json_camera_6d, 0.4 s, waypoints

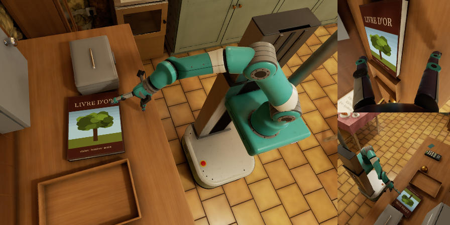R -158 -30 783, -71 46 53, 65 14 75, 106, tips 0 -63 123, 10 78 115, -10 80 114. Camera 783, 8 -44 -90
{"arm": {"position": [-0.158, -0.030, 0.783], "rotation": [-0.270, -0.876, 0.400, 0.646, 0.143, 0.750], "gripper": 0.106, "thumb": [0.000, -0.063, 0.123], "index": [0.010, 0.078, 0.115], "middle": [-0.010, 0.080, 0.114]}}

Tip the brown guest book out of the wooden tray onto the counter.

{"arm": {"position": [-0.134, -0.040, 0.713], "rotation": [-0.271, -0.874, 0.404, 0.628, 0.158, 0.762], "gripper": 0.106, "thumb": [0.000, -0.064, 0.123], "index": [0.010, 0.066, 0.122], "middle": [-0.010, 0.064, 0.123]}}
